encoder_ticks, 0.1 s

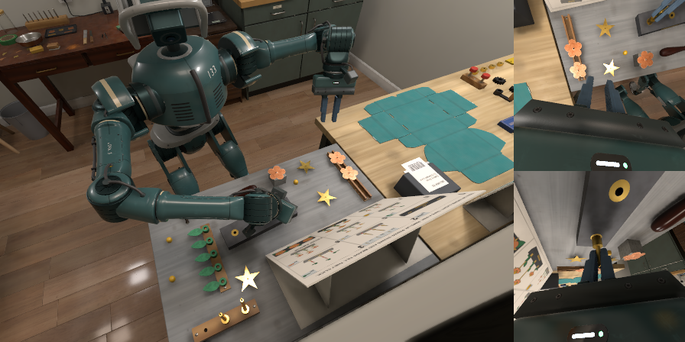R joints 93 22 -98 75 -51 64 114, 502 24 61, -19 59 -78, -95 -31 -1, 7. L joints 98 71 -70 116 -78 92 9, 419 273 193, 28 -22 -93, -63 -77 0, 22. Torso joints 287. Base. Camera 749 -252 694, -49 36 -79, 62 78 -2
3102,2295,934,2899,1465,2777,3349,7,3161,2850,1248,3371,1156,3098,2152,22,287,0,0,2048

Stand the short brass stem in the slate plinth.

3088,2290,928,2893,1458,2769,3342,0,3160,2848,1247,3367,1156,3098,2150,22,287,0,0,2048
